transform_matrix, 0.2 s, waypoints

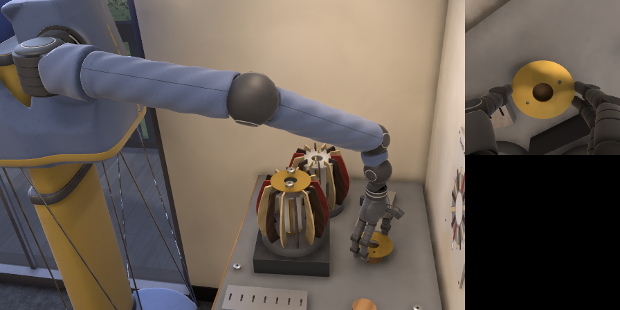R 932 -147 59, 0 1 -100, -61 -80 0, 111, tips 0 -67 177, 15 66 178, -15 66 178. Base. Camera 779 -1311 1071, -19 84 -51, 98 16 -10
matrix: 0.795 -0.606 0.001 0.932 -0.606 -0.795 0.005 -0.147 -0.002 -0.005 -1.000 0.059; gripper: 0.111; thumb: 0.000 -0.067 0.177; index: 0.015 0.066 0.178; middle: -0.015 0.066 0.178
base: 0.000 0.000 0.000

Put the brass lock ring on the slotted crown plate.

matrix: 0.788 -0.616 -0.004 0.931 -0.616 -0.788 0.006 -0.147 -0.007 -0.002 -1.000 0.123; gripper: 0.097; thumb: 0.000 -0.051 0.177; index: 0.015 0.054 0.179; middle: -0.015 0.054 0.179
